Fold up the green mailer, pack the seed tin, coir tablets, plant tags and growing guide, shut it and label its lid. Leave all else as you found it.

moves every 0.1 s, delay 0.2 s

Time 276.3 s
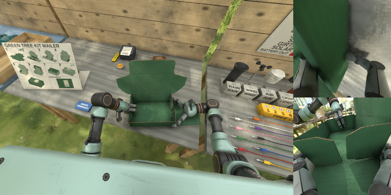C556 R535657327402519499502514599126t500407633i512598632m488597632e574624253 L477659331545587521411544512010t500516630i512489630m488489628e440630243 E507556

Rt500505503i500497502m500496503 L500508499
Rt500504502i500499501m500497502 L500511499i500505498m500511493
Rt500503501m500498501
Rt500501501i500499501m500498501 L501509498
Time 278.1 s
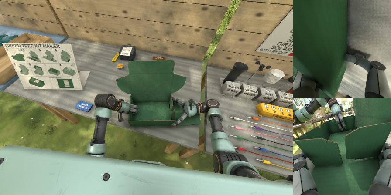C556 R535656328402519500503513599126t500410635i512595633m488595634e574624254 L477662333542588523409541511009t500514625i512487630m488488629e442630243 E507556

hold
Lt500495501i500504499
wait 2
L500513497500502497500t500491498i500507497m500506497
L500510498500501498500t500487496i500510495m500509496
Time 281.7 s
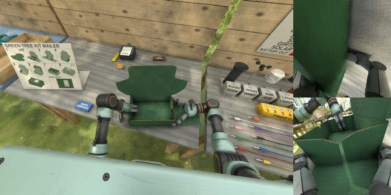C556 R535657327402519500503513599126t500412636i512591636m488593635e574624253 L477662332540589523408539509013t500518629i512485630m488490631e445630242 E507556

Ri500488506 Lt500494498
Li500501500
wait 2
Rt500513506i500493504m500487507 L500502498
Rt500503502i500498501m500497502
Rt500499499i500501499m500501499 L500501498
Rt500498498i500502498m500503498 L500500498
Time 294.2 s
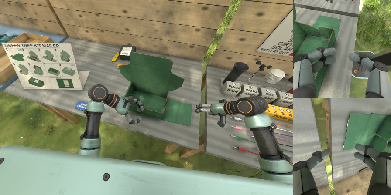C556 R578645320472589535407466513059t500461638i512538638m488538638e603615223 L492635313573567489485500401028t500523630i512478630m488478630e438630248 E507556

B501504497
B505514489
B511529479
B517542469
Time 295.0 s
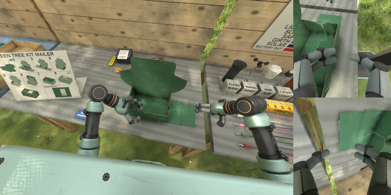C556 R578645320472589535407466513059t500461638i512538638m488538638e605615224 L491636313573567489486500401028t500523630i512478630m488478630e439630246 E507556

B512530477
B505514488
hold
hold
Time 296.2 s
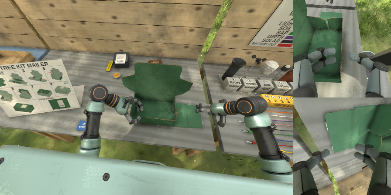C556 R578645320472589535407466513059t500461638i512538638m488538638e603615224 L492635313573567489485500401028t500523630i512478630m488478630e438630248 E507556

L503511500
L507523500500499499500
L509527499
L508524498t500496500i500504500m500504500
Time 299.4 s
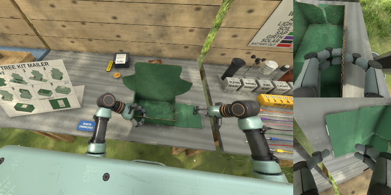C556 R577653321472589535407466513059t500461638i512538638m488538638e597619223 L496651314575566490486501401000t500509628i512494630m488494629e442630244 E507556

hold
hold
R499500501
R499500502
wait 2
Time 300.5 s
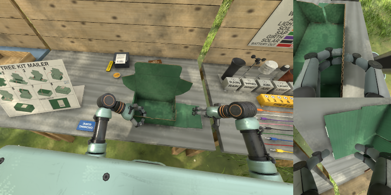C556 R577655321472589535407466514059t500461638i512538638m488538638e596620223 L496652314574566490486501401000t500509628i512494630m488494629e442630243 E507556

R496508500
hold
Rt500499500
R500500501
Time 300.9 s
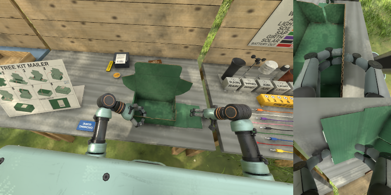C556 R575659321472589536407466514059t500462637i512538638m488538638e591622223 L496652314574566490486501401000t500509628i512494630m488494629e443630244 E507556

hold
R498499501
R496498501t500498501
R493498502
R491499502
R493499502t500501500
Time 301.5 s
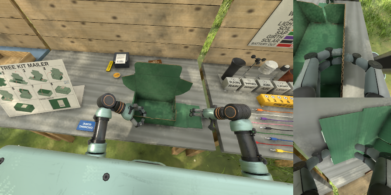C556 R574659321473589535407466514060t500461638i512538638m488538638e591622223 L496651314574566490486501401000t500509628i512494630m488494629e442630243 E507556

hold
Rt500503499
Rt500504499
R498499501
R497493501t500504499
R495485501t500505499
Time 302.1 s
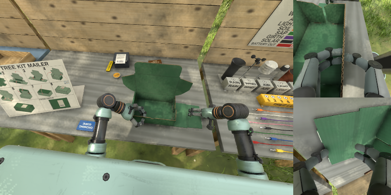C556 R573659322473589535407466514062t500458638i512538638m488538638e588623224 L496651314574566490486501401000t500509628i512494630m488494629e442630244 E507556

R492479501
R488475502t500507499
R483474502t500508499
R478474503t500510498
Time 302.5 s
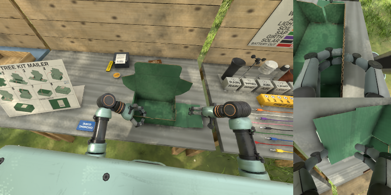C556 R572654322473590535407466514064t500457638i512538638m488538638e588623225 L496652314574566490486501401000t500509628i512494630m488494629e442630244 E507556

R474478504t500511498
R475482504500500502500t500512498
R494492501500499505500t500512499
R518503498501499509500
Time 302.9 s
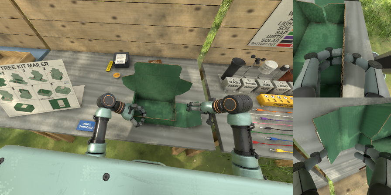C556 R565643323474590536407467514064t500457637i512538638m488538638e582626231 L496652314574566490486501401000t500509628i512494630m488494629e442630244 E507556

R536517495501500512500t500502500
R540531494501500513500t500495501 L499508500
R530529496501500510500t500493501
R513514499501501505500
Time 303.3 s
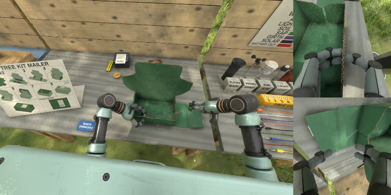C556 R570644322465586536410458513053t500468636i512538638m488538638e596619226 L496652314574566490486501401000t500509628i512494630m488494629e443630243 E507556

hold
hold
R488510505501500503500
R476519509501500507500
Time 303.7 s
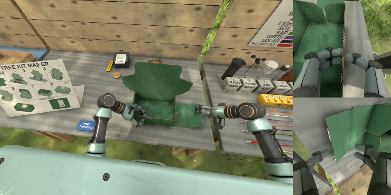C556 R577651321458582538414450513059t500462637i512538638m488538638e606613221 L496652314574566490486501401000t500510628i512495630m488494629e442630244 E507556

R469513510501500507500
R469497507501500504500
R474479504
R478467503
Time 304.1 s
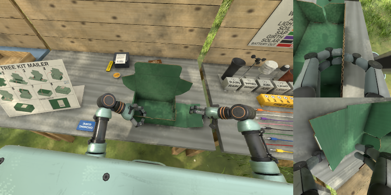C556 R569656323452579539418444512059t500461637i512538638m488538638e596619222 L496652314574566490486501401000t500510628i512495630m488494629e442630244 E507556

R479461503
R476462504
R471466504t500501500
R466469505
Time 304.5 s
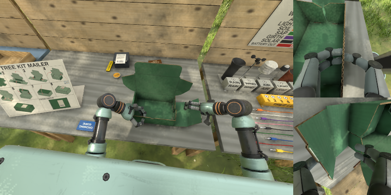C556 R560644325451578539419443512061t500460637i512538638m488538638e590623227 L496652314574566490486501401000t500510628i512495630m488494629e442630244 E507556

R462475506t500502500
R458479506499500501500
R456486506500500504500
R458491506501499507500
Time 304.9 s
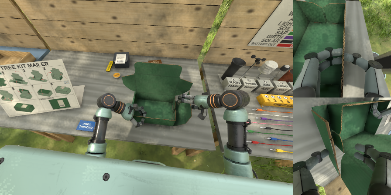C556 R547632327451578539419443512061t500460638i512538638m488538638e574628236 L496652314574566490486501401000t500510628i512495630m488494629e442630243 E507556

R465496505501500509500t500502499
R477498503501500509500t500504497i500496494m500496494
R503497500500500501500t500513492i500488492m500488492
R528494498500500493500t500511493i500488494m500488494
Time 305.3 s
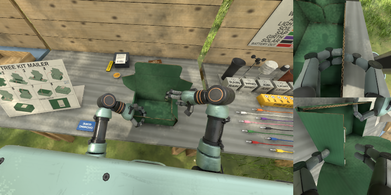C556 R531627329445573540424436511060t500461637i512538638m488538638e550629242 L496652314574566490486501401000t500510628i512495630m488494629e443630243 E507556

R546493497500501491500i500490497m500490497
R554495495500501493500t500503498i500494499m500494499
R551500495t500502500i500494500m500494500
R546504495501500501500t500503500i500495500m500495500
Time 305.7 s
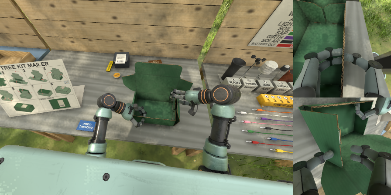C556 R539625329448575541421440512036t500472630i512525631m488525631e562629242 L496652314574566490486501401000t500510628i512495630m488495629e443630243 E507556

R540507495501500505500t500508501i500496500m500496500
R541507494501501506500t500505499i500499499m500499499
R544508494502501507500t500500499i500499500m500499500
R542507495502501506500t500499499i500499499m500498499
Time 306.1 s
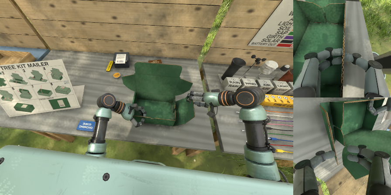C556 R558627326449575541421440512026t500476630i512519631m488519631e598618232 L496652314574566490486501401000t500510628i512495630m488494629e442630243 E507556

R529505498501501504500t500505498i500495498m500494498
Rt500503501i500499500m500499500
Rt500503500i500498500m500499500
Rt500500501i500502501m500503501
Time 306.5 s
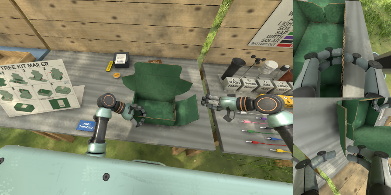C556 R574629324444570543426434512021t500479628i512517630m488517630e620598221 L496652315574566490486501401000t500510628i512495630m488494629e442630244 E507556

hold
hold
R506523500501500506500
R510546499501500511500
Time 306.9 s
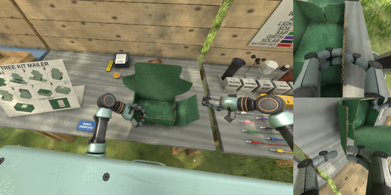C556 R575629324443570543426433511019t500481629i512517630m488518630e620598221 L496652314574566490486501401000t500510628i512495630m488494629e442630244 E507556

R501559499501500510500
R486555502501500506500
R473542504
R468525504500500501500t500496500i500504500m500504500
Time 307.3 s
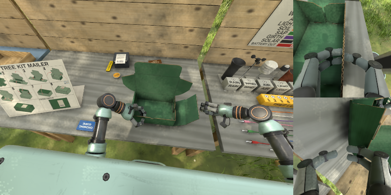C556 R575647323435562545435424510020t500481629i512518630m488518630e613606218 L496652314574566490486501401000t500510628i512495630m488494629e442630244 E507556

R469504505t500489501i500510500m500510500
R470490505t500496500i500504500m500503500
R472482506501498499500t500492501i500509500m500508500
R472482506503495499500i500508500
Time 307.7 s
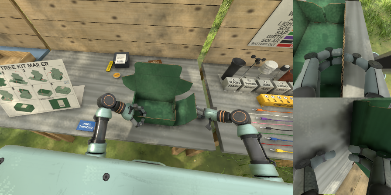C556 R564655325434560545437423509032t500475630i512523630m488524630e597618220 L496652314574566490486501401000t500510628i512495630m488494629e442630244 E507556

R476486509507489499500i500508500
R478488512510484498500t500499499m500501500
R479490512510483498500t500498499i500505500m500502500
R477491511508486499500
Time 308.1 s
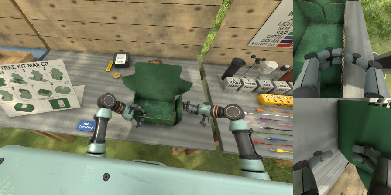C556 R553649328430558542435424497044t500469630i512531630m488529630e590623224 L496652314574566490486501401000t500510628i512495630m488494629e442630244 E507556

R475491508504492500500t500499500
R475491505i500501501
R482494503
R492499501499500499500i500503503
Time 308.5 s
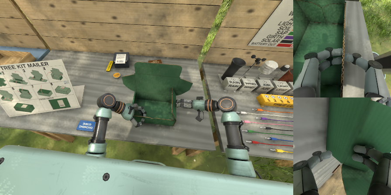C556 R544645332424555535436426479046t500468629i512532629m488531631e581626234 L496652314574566490486501401000t500510628i512495630m488494629e442630243 E507556

hold
Ri500504504
R497501500499501499500t500498501i500505505m500502501
R491504500497503492500
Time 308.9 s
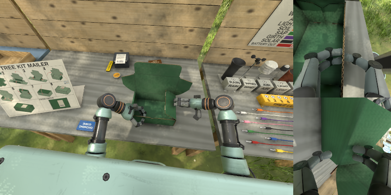C556 R541644333424556534436426479046t500468629i512531629m488531630e577627236 L496652314574566490487501401000t500510628i512495630m488494629e442630244 E507556

R484508501494506485500t500498502i500507506m500502502
R483513501492508481500
R488516500492508480500t500504499i500501501m500496499
R494517499492507482500i500493498m500496499
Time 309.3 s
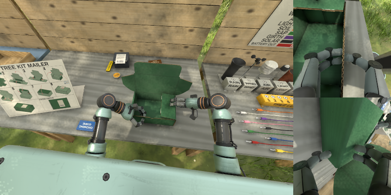C556 R538646333434567534426434486052t500466631i512537634m488533632e570628237 L496652314574566490487501401000t500510628i512495630m488494629e442630244 E507556

R496518499493505484500
R498518499494503489500t500502499i500493498m500499499
R500518499496502492500i500496499
R502516499497502495500t500502499
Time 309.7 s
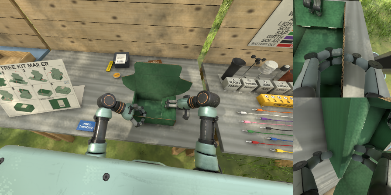C556 R536653332454583531412452499046t500469630i512534633m488530631e552629240 L496652314574566490487501401000t500510628i512495630m488494629e443630244 E507556

R502513499498501496500t500506499i500494498m500496499
R503511500i500493497
R503508500500501498500i500493498m500496499
R503506499t500503500m500497499
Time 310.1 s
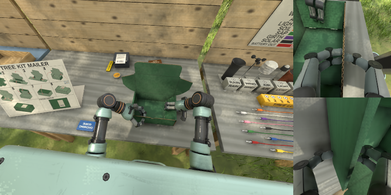C556 R537659332460587528409458502040t500472628i512531631m488528630e547629240 L496652314574566490487501401000t500510628i512495630m488494629e443630243 E507556

R502504499t500503499i500495499m500497499
Rt500503499m500496499
R502500500t500503499i500495499m500496499
R502499500t500503499i500495499m500495499
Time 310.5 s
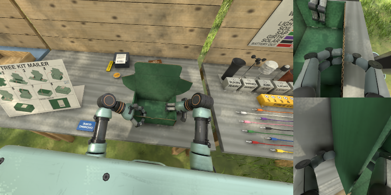C556 R538661332461588528409459503032t500477628i512526630m488525629e547629239 L496652314574566490487501401000t500510628i512495630m488494629e443630243 E507556

R502498500t500504499i500494499m500495499
R501498499500499501500t500504499i500494499m500495499
R502498499500499503500t500505499i500494499m500494499
R502498499501499506500t500506498i500493497m500493498
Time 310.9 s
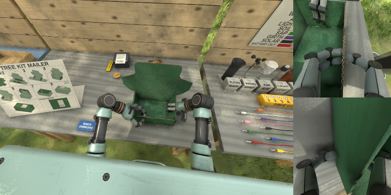C556 R538660331462588528409459503026t500480627i512523630m488522629e548629239 L496652314574566490487501401000t500510628i512495630m488494629e443630243 E507556

R502497499501498508500t500507498i500492497
R502496499501497511500i500490496m500491496
R502496499502496513500t500508497
R502496499502496516500i500489495m500489495
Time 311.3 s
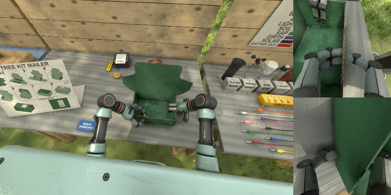C556 R539660331454584528412452501026t500481627i512524631m488522631e553629239 L496652314574566490486501401000t500510628i512495630m488494629e443630243 E507556

R502495499502496516500i500488494
R502495500502497514500i500487492m500487493
R501496500502498510500
R500497500501500501500t500509498i500488493
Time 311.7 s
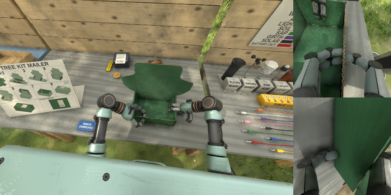C556 R539659331438574527423437495025t500481627i512523632m488522632e564629237 L496652314574566490486501401000t500510628i512495630m488494629e443630243 E507556

R499498501499502492500
R498499501498503487500t500509497i500487493m500488492
R498499501498503486500
R498499501499504486500t500513495i500487494m500487493 L498507499499500501500
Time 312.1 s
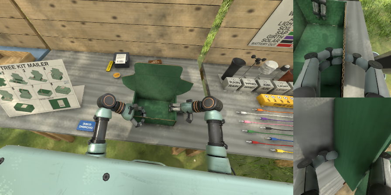C556 R539659331442576528420440497022t500481628i512521631m488520631e564629237 L496652314574566490486501401000t500510628i512495630m488494629e443630243 E507556

R498500501499504486500
R498502501499502489500t500514493
R498505501499501493500
R499507500499501497500
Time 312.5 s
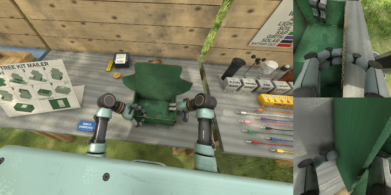C556 R539659331461587528409458503019t500482629i512518629m488517629e551629239 L496652314574567490486501401000t500510628i512495630m488494629e443630243 E507556

R499510500
R499510500 L499507499
hold
L499507499
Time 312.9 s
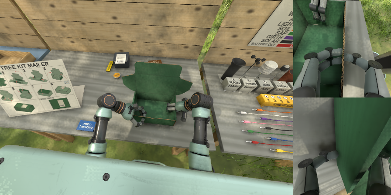C556 R539661332465589529407463505018t500483628i512518628m488517628e546629240 L496652315574566490486501401000t500509628i512495630m488494629e443630244 E507556

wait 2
R499506499500498507500
R500504499501496513500
R500501499501495517500
R500499498502495518500
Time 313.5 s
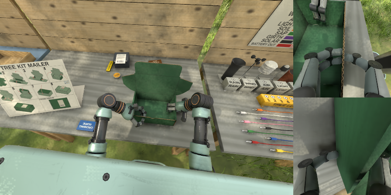C556 R539661332463588529408461504018t500483627i512519629m488518628e548629240 L496652315574566490486501401000t500509628i512495630m488494629e443630244 E507556

R500497498502495518500
R500495498502496517500
R500494498502497514500i500487493m500487493
R500495499502497509500
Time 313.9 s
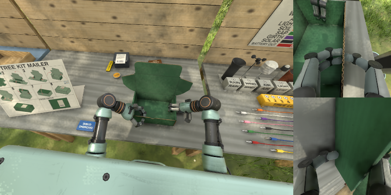C556 R539660331444578528419442497019t500483627i512520631m488519630e561629237 L496652314574566490486501401000t500510628i512495630m488494629e443630243 E507556

R499497499501499501500
R498498500499501493500
R497499500499503489500
R497500501499503487500
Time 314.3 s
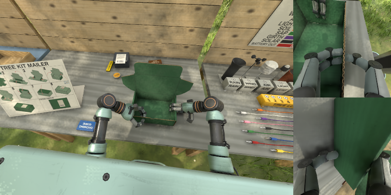C556 R539659331437573528423436495019t500483627i512520631m488518632e565629237 L496652314574567490486501401000t500510628i512495630m488494629e443630243 E507556

R497500501499504486500
R497500501498504486500
R498502500498503489500i500491496
R498505500499501493500
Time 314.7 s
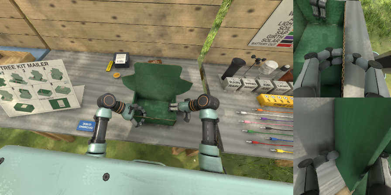C556 R539659331454584528413451501016t500483628i512517629m488516630e554629238 L496652314574567490486501401000t500510628i512495630m488494629e443630243 E507556

R498507500500500497500t500514493i500491498m500489495
R499510499
hold
R498509499
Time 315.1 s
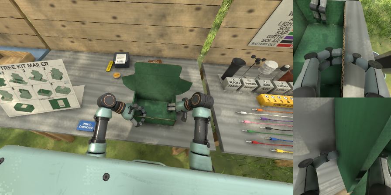C556 R539660331465589528407462504014t500484628i512516628m488515628e546629240 L496652315574567490486501401000t500510628i512495630m488494629e443630244 E507556

Ri500490496
hold
hold
R498506499500498507500
R499503499500497513500
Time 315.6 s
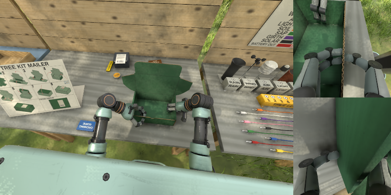C556 R539661332465589529407463504014t500485626i512516630m488516629e546629240 L496652315574567490486501401000t500510628i512495630m488494629e443630244 E507556

R499501499501496517500
R499498498501496518500
R499497498502495518500
R500496498503495518500i500489494m500488492
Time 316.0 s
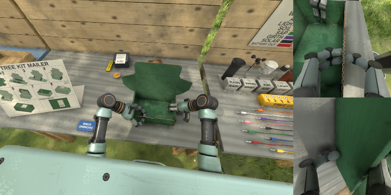C556 R539660331451583528414449500014t500485627i512516631m488516630e555629239 L496652314574567490486501401000t500510628i512495630m488494629e443630244 E507556

R500495498503496515500
R500496499502497510500
R498498499501499501500
R498499500500501493500
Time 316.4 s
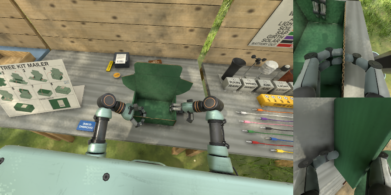C556 R539658331437572527424435495016t500484628i512517631m488515632e565629237 L496652314574566490486501401000t500510628i512495630m488494629e443630243 E507556

R497500500500503489500
R496501501499503487500
R496501501499504486500
R496501501499504486500
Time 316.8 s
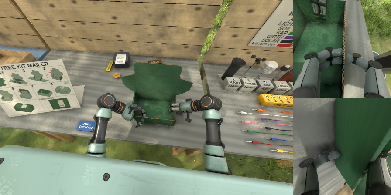C556 R539659331447580528416445499013t500485628i512515630m488514631e561629238 L496652314574567490486501401000t500510628i512495630m488494629e442630243 E507556

R497502500499503489500t500513494i500492497m500489493
R497505500499501493500
R497508499
R497510499500500500500
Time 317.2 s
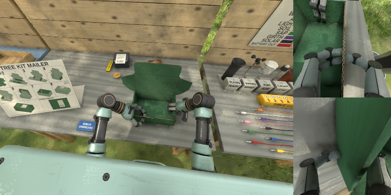C556 R540660331464589528408461504009t500487628i512513629m488512629e548629239 L496652314574567490486501401000t500510628i512494630m488494629e443630243 E507556

R497510499
Rt500510496
hold
hold
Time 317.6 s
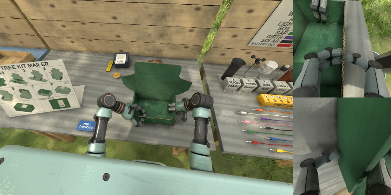C556 R540661332466589529407463504008t500488625i512513629m488513628e546629240 L496652315574567490486501401000t500510628i512495630m488494629e442630244 E507556

R496505499t500505499i500496498m500494497 L500509499
R496503499t500500501i500499500m500499500 L500511499
R496501499499500502500t500499500i500501500m500501500
R496499500t500498500i500503500m500503500 L499511498
R497497500t500497501i500504500m500504500
R497495501500499501500t500492501i500509500m500508500
